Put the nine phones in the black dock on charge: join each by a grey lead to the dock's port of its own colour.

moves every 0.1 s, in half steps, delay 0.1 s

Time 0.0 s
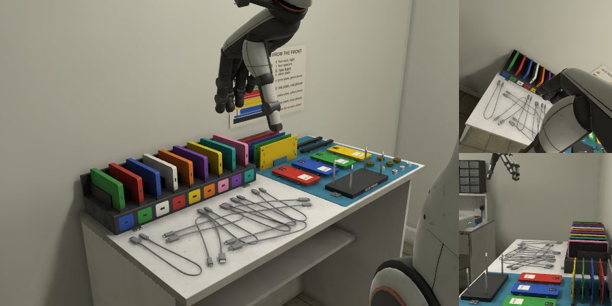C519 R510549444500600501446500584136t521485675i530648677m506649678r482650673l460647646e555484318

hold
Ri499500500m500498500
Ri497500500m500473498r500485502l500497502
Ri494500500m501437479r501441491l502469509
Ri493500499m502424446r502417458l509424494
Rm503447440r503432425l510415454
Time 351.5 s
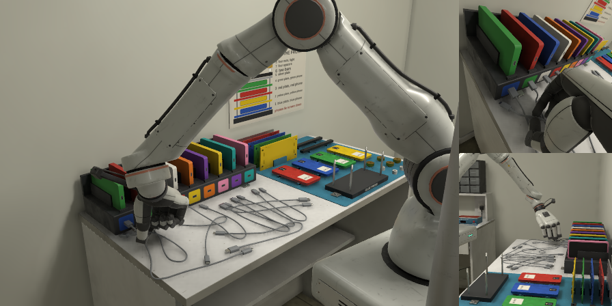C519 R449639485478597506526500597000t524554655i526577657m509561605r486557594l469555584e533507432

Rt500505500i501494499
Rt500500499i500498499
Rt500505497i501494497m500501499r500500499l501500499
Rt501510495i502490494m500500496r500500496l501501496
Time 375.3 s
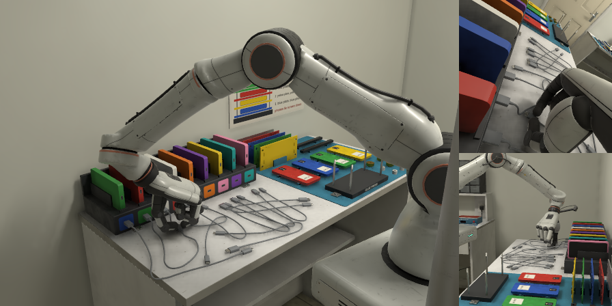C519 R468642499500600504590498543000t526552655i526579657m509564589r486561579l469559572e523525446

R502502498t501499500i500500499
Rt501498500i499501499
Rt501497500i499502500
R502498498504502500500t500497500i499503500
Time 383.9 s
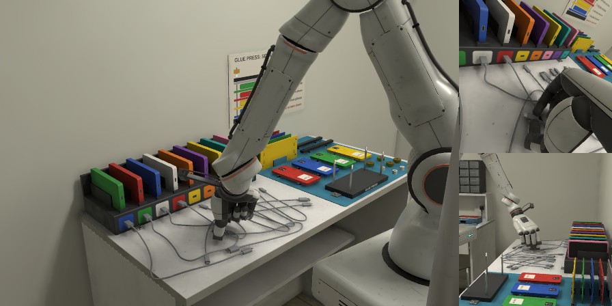C519 R493642493482598506516497599000t524550655i526579656m510562596r486559585l469557578e555493435

R502500500
hold
R502498500
hold
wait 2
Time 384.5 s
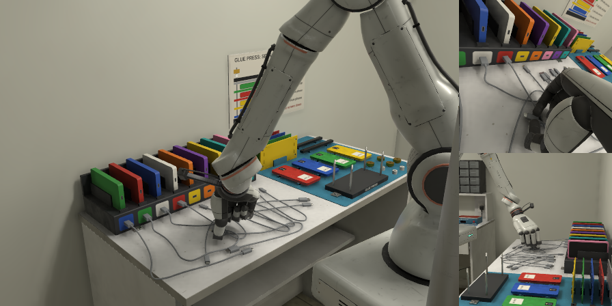C519 R493641493482598506516497599000t524550655i526579657m510563596r486559585l469557578e555493435

R502500500l501500500
R502504500i501498499m499500502r500499501l501500501
R504512498t501501499i500501499m499500503r500498504l501500502
R504512498t501500500i499504500m499502505r500497505l500500504
R504508498i499504500m500502505r500498505l500500504
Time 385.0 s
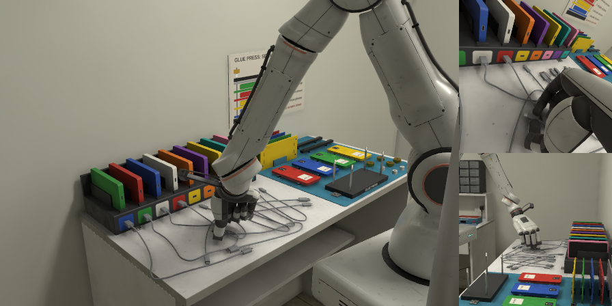C519 R493642493482598506517497599000t524550654i526579656m509562598r486558587l470557579e555493436

Ri500503500m500500503r500500503
Ri500502500m500500503r500501502l500500502
Rt499499500m500499502r500501502l500499502
Rt499499501i499501500m500499502
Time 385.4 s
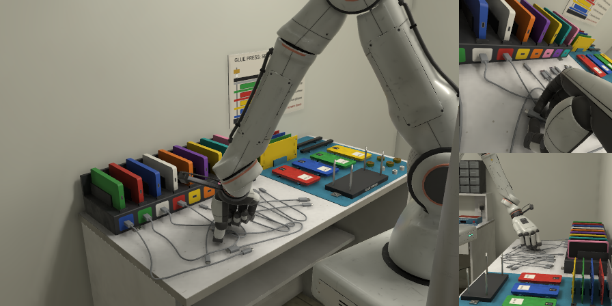C519 R494643493482598506516497599002t525550654i526584657m509563602r486556592l469557583e554494436

Rm500499502l501499501
Rt499499501
Ri500499500
hold
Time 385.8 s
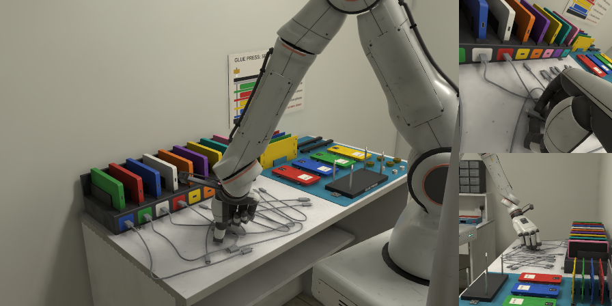C519 R494643493482598506516497599002t525550654i525585657m509562605r486557594l470556584e554494436

R502500500498500500500
R502498502490500501500i500499500
R502496502478500504500t499498501
R500496502480500504500
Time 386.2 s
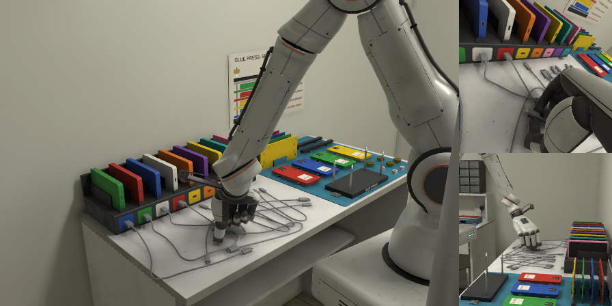C519 R493643493482598503517500599002t524550655i525584657m509562605r486557594l470556584e555493436

R500496502t500499500i500499500
Rt501501500i500499500
hold
hold
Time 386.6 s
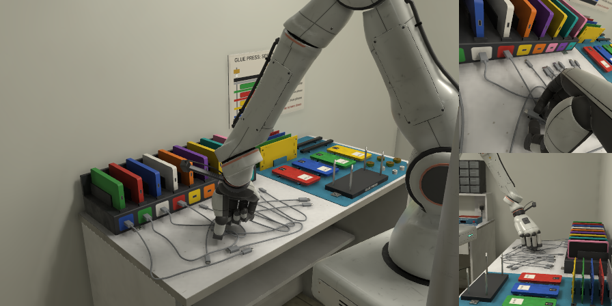C519 R493642493480598494517509598003t524549655i525584657m509562605r486557594l470556584e558492437

Rt500501500i500498500
Rt500505500i501495500
hold
Rt500500499i500499499
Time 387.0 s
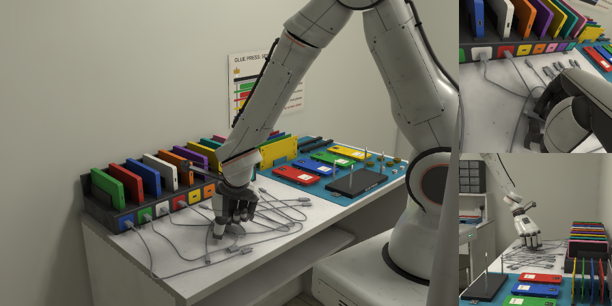C519 R493642493480598494517509598000t525551655i526582657m509562605r486557594l470556584e558492437

Rt500503498i500497498m500500499r500500499l500500499
Rt501506497i501494497m500500496r500500496l500500496
Rt501507497i501493497m500500495l501501496
Rm500500495r500500496l501501496
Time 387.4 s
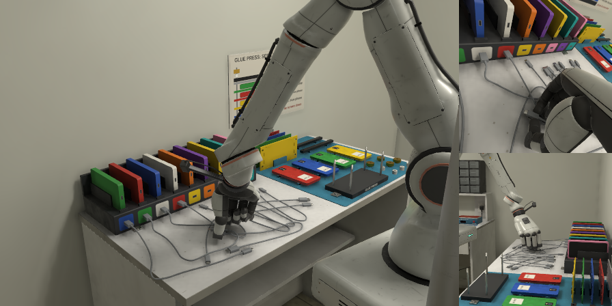C519 R493643493480598494517509598000t524552655i526581656m509562603r486557592l470556583e558492437

Rm500500496r500500496l501501496
Rm500500496r500500496
Rm500500496r499501496l500501497
Rm500500496r499501496l500501497
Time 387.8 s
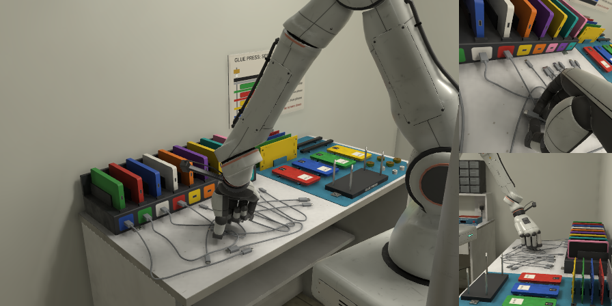C519 R493643493480598494516509598000t525552654i526580656m509562597r487557587l470557578e558492437

Rm500500496r500501496l500501497
Rm500500496r500501497l500501497
R502494500t501509496i502492496m500501496r500502498
R502488500i502491496r499502498l500501498
